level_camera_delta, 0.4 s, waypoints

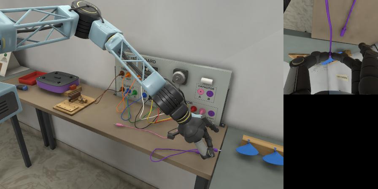R 278 530 598, 66 75 -2, 16 -12 98, 5, tips 0 -17 158, 30 95 176, 0 11 160, -30 94 176. Camera 601, 1 45 89, 100 -2 0

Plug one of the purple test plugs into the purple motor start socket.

R529475523504466500495t500517489i500500500m500473480r500500500
